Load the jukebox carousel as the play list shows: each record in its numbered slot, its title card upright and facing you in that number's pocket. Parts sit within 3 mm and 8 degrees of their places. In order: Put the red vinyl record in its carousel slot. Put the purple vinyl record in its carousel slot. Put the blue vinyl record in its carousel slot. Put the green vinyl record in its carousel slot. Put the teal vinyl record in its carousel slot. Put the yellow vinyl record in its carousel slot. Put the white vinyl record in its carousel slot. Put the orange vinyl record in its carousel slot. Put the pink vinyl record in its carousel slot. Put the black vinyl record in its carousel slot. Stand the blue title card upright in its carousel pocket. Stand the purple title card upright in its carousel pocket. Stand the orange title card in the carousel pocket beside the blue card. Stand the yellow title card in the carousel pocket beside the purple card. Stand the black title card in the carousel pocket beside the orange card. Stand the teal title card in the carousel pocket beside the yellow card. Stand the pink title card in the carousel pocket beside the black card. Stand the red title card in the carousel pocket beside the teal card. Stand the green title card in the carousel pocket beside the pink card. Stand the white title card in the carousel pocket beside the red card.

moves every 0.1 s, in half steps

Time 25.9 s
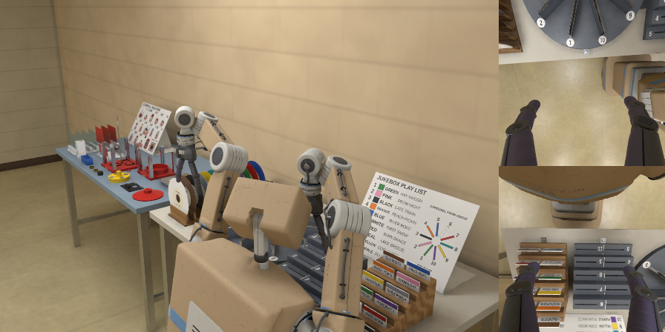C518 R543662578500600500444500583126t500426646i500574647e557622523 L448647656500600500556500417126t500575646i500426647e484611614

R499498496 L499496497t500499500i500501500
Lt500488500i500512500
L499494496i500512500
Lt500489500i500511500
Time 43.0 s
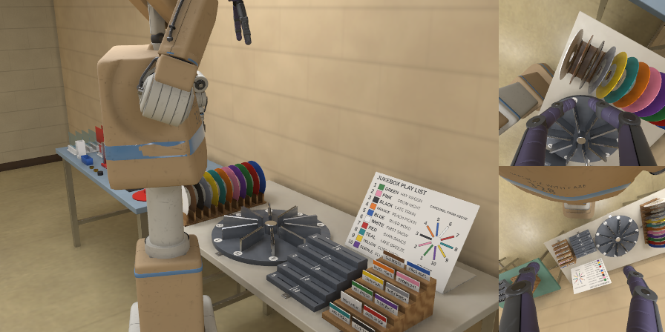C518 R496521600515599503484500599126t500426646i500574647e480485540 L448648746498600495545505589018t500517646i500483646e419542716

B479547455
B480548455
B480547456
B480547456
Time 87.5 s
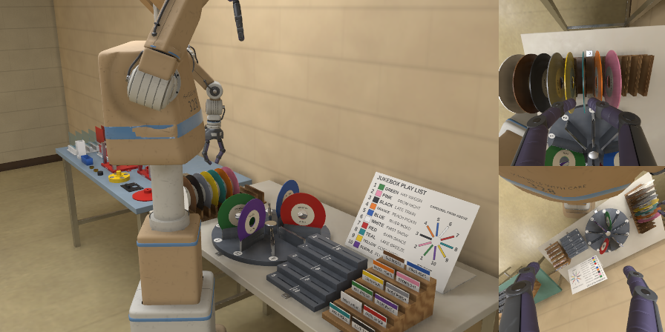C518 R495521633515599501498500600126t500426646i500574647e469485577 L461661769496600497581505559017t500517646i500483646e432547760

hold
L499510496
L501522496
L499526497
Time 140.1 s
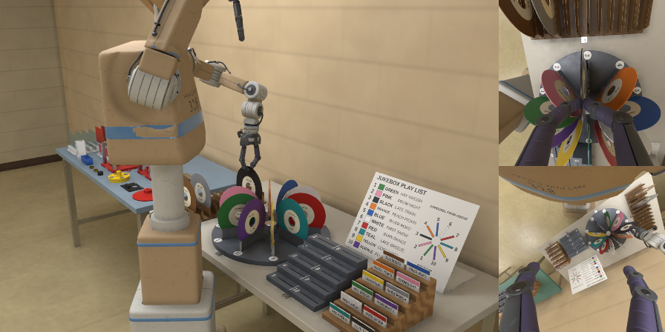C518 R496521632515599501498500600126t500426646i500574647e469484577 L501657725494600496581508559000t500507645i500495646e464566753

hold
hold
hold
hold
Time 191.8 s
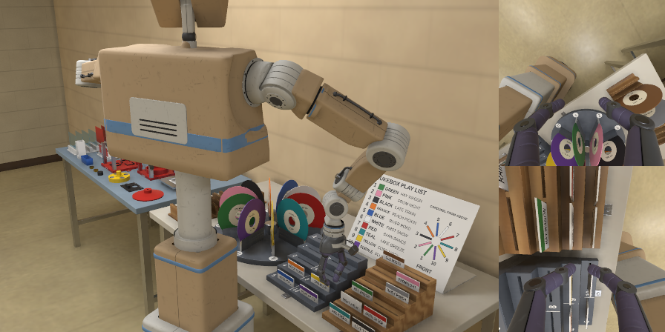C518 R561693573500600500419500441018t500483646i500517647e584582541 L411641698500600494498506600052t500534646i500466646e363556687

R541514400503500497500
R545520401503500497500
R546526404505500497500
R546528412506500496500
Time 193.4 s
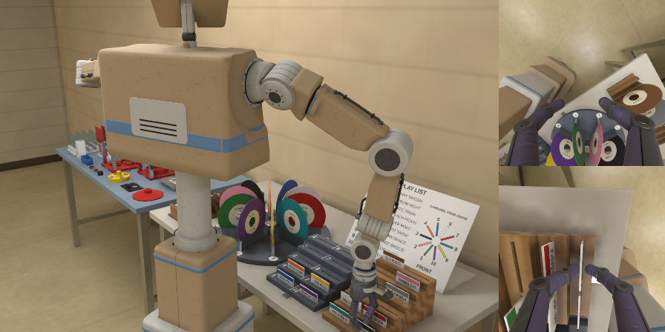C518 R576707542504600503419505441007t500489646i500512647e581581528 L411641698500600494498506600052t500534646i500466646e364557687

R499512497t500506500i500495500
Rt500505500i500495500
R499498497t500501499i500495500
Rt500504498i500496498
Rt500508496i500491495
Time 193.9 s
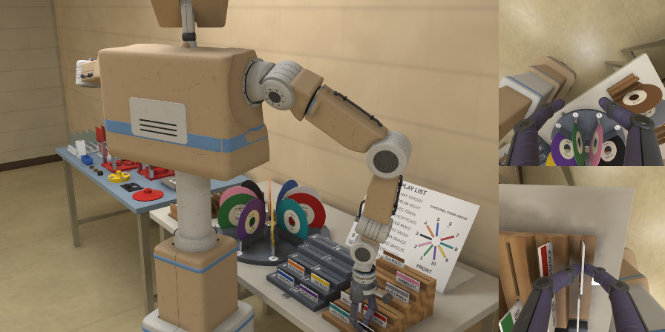C518 R576708542504600503419505441000t500492647i500508647e581583528 L411641698500600494498506600052t500534646i500466646e364557687

Rt500511495i500488493
Ri500488494
hold
R498496499
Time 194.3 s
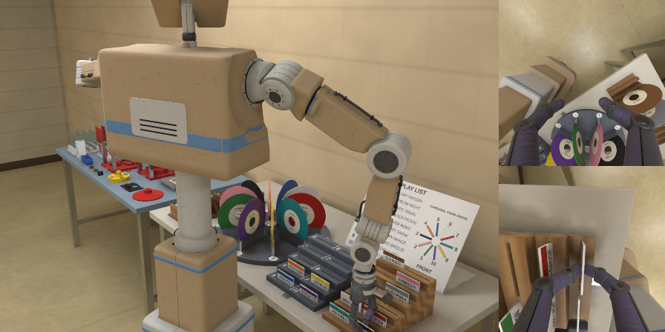C518 R576708542504600503419505441000t500493646i500508646e581583528 L411641698500600494498506600052t500534646i500466646e364557687

R498486499
R498470499
R497444503
R494422513
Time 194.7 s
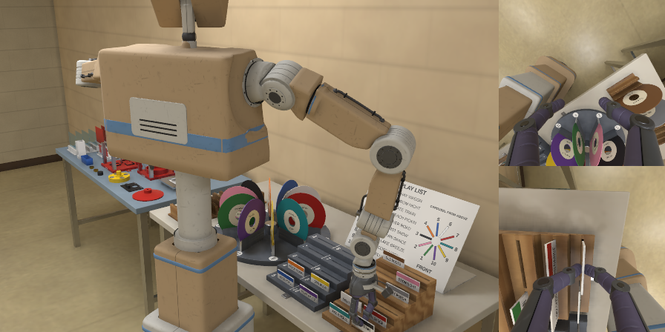C518 R576702542505600503419505441000t500494646i500508646e583578526 L411641698500600494498506600052t500534646i500466646e364557687

R486416537499500502500
R477420564499500504500
R468438584
R465458596497500503500
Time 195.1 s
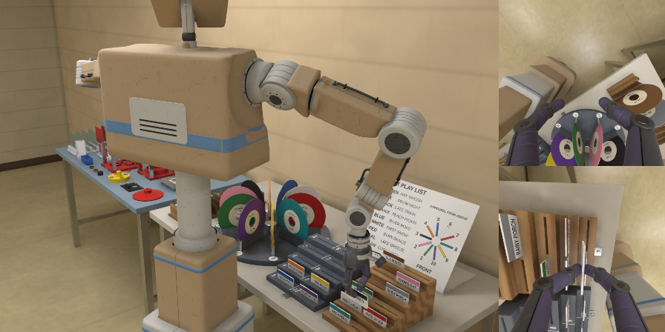C518 R572687554503600503419504441000t500494646i500508646e586569524 L411641698500600494498506600052t500534646i500466646e364557687

R460476605
R459488606497500503500
R458498608e501544601
R460504605497500503500e492542607
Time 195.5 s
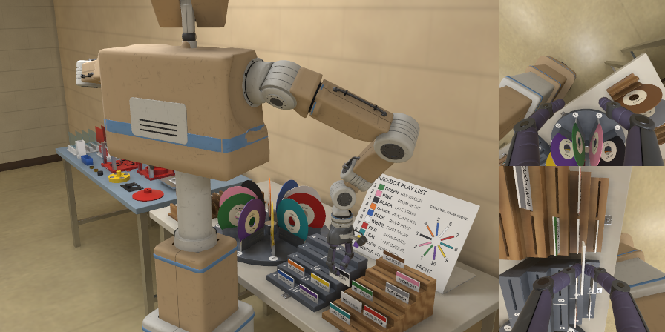C518 R564684576501600501419502441000t500494646i500508646e587577540 L411641698500600494498506600052t500534646i500466646e364557687

R458508602e484540606
R455510605
R458512604497500501500
R458514602497500503500
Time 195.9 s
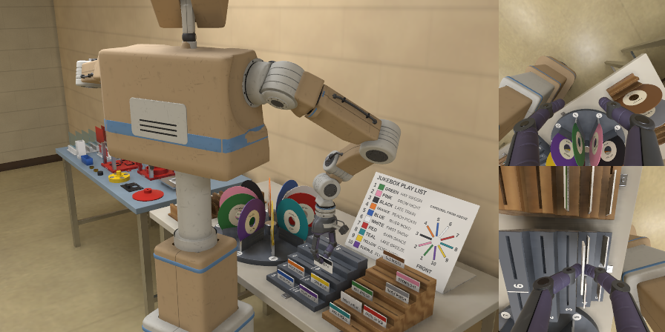C518 R555686598499600499419499441000t500494646i500508646e582585562 L411641698500600494498506600052t500534646i500466646e363557687

R461520601499500504500
R462526597
R471524577499500502500
R478518554
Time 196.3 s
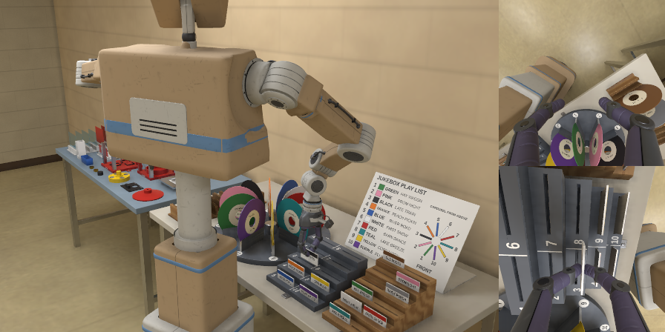C518 R548692618497600498419496441000t500494646i500508646e571590580 L411641698500600494498506600052t500534646i500466646e363557687

R489508526
R498502508
hold
R501498498
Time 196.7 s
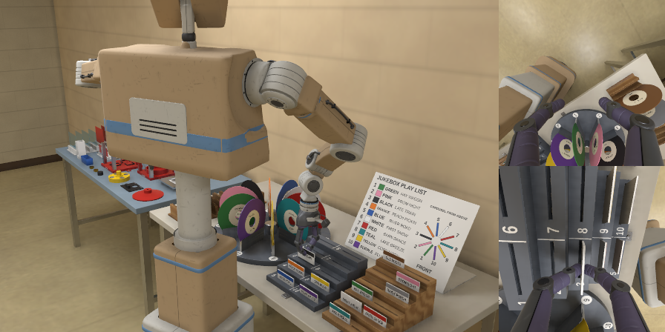C518 R547693622497600498419496441000t500494646i500508646e568591583 L411641698500600494498506600052t500534646i500466646e363557687

hold
R502500501
R504504501
R504510501
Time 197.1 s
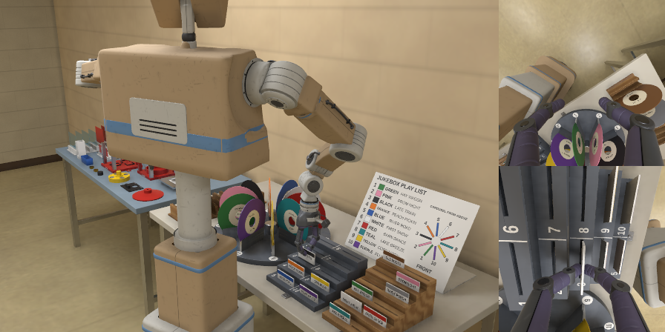C518 R547694622497600498419497441000t500494646i500508646e568591584 L411641698500600494498506600052t500534646i500466646e363557687

R503512499501500498500
R501512496
R499512496
R499508497
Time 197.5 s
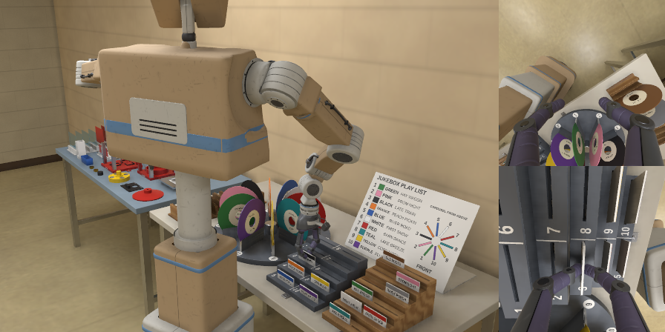C518 R547697622498600498419497441000t500494646i500508646e566592584 L411641698500600494498506600052t500534646i500466646e363557687

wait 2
Rt500507497i500491496
Rt500502499i500497499
Rt500499500i500501500
Rt500497500i500503500
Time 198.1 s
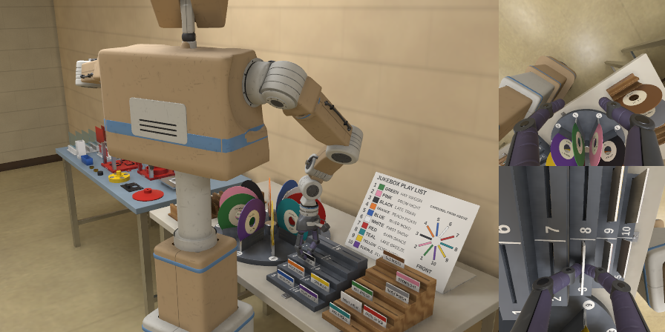C518 R547697623498600498419497441000t500493646i500509647e566592585 L411641698500600494498506600052t500534646i500466646e363557687

Rt500496500i500504500
hold
Rt500497500i500501500
Rt500497500
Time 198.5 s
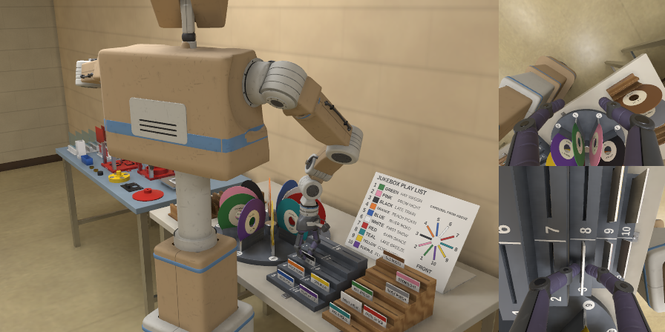C518 R547697622498600498419497441007t500489646i500513646e566592585 L411641698500600494498506600052t500534646i500466646e363557687

hold
R501496498t500497500
R501494498
hold
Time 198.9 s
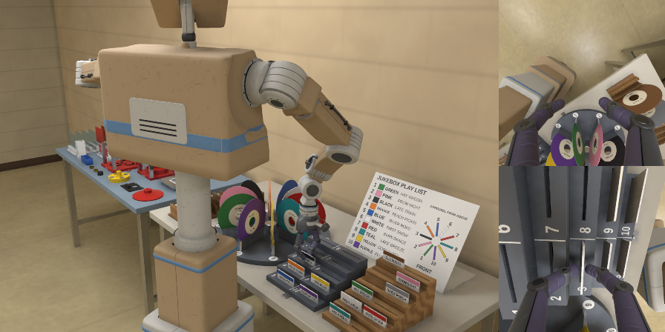C518 R547697623498600498419497441008t500488645i500512646e566592585 L411641698500600494498506600052t500534646i500466646e363557687

R501494496t500498501
Rt500498501
R501496498
R501496498
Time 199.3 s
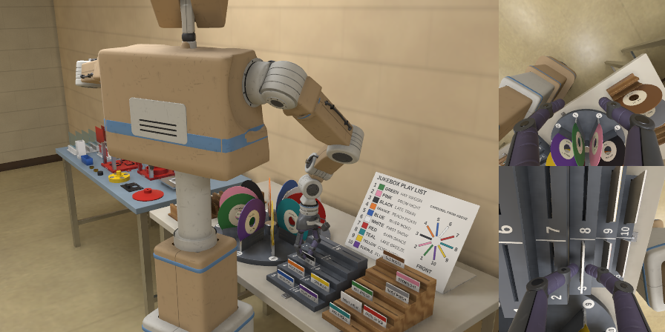C518 R547696622498600498419497441009t500487646i500512646e566592584 L411641698500600494498506600052t500534646i500466646e363557687

R501494498
R501490498t500499501
R501484498
R501474496t500501500
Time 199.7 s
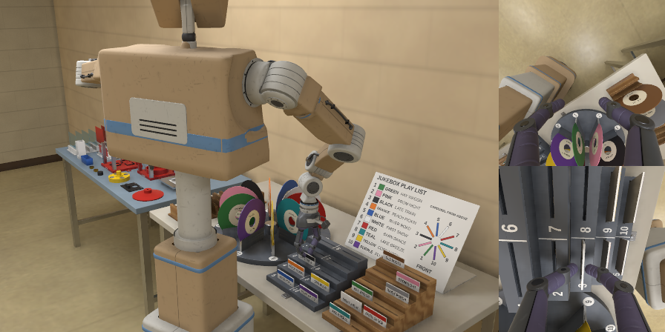C518 R547694623498600498419497441010t500486647i500512646e567591584 L411641698500600494498506600052t500534646i500466646e363557687

R501468496
R501478498
hold
hold
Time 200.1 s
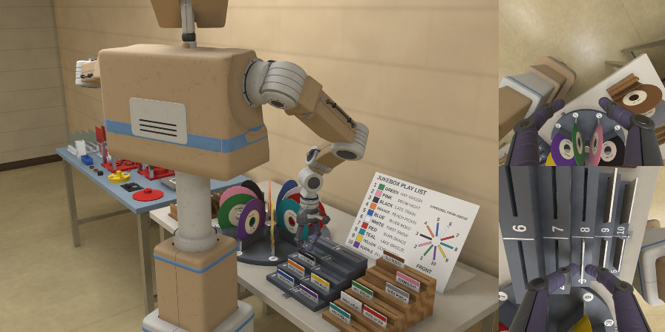C518 R547691623498600498419497441009t500487646i500512646e569590584 L411641698500600494498506600052t500534646i500466646e363557687

R505488472t500496500i500505500
R509480446
R517482417503500499500
R520490401503500497500
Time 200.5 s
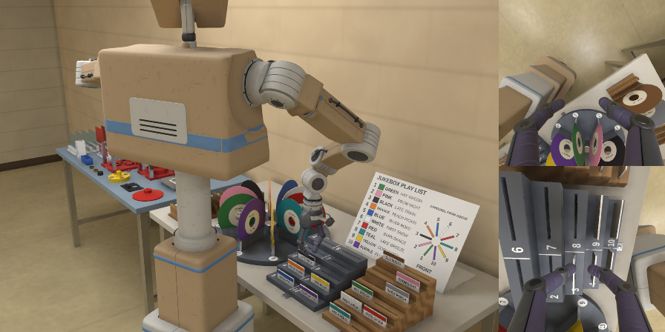C518 R549688611499600499419499441018t500483646i500517646e575588575 L411641698500600494498506600052t500534646i500466646e363557687

R518502392
R518514394503500499500
R518522394503500497500
R519526397e517488423
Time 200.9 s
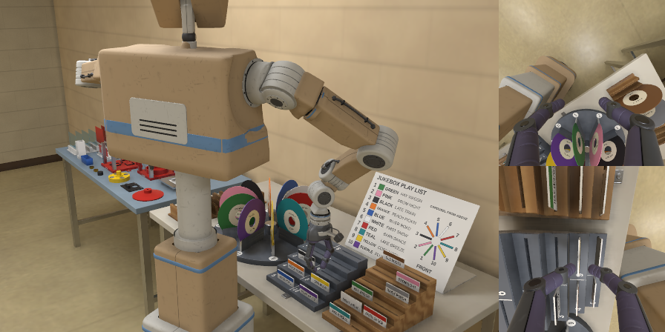C518 R553691589501600501419502441018t500483646i500517646e581587557 L411641698500600494498506600052t500534646i500466646e363557687

R523528396503500497500
R529530398
R534530402503500497500
R537530407
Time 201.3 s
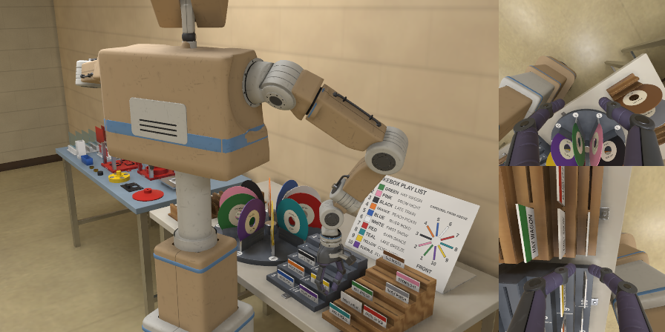C518 R559698569504600502419504441018t500483646i500517646e583584541 L411641698500600494498506600052t500534646i500466646e363557687

R532524426
R523518449503500499500
R513510473
hold
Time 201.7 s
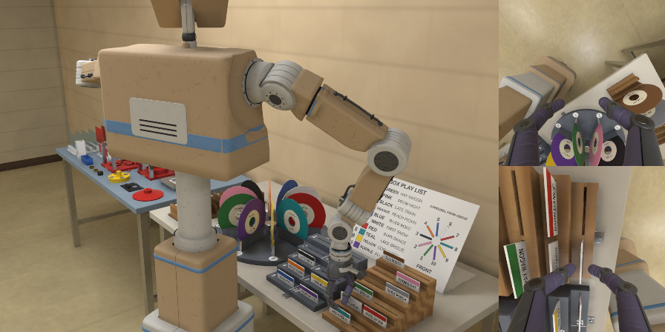C518 R564702560504600503419505441018t500483646i500517646e582583535 L411641698500600494498506600052t500534646i500466646e364557687

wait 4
R498498499
hold
hold
R498498499
hold
R498500499t500506500i500495500
